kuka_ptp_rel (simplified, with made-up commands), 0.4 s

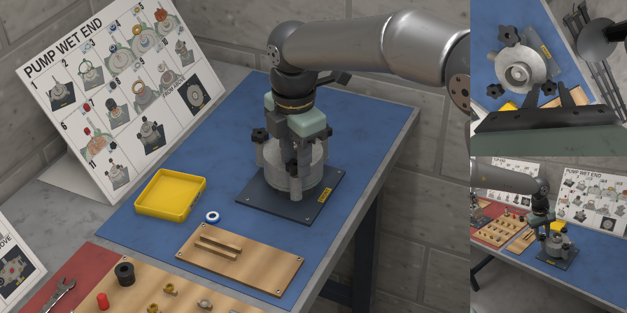R joints 15 14 -10 100 3 66 93, 472 -189 979, 0 0 -100, -87 49 0, 37. Torso joints 406. Camera 71 607 1714, 43 -65 -62, -87 -49 -8

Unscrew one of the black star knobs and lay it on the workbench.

PTP_REL {A1 -1.47, A2 0.04, A3 -1.75, A4 0.01, A5 0.48, A6 0.04, A7 13.46}
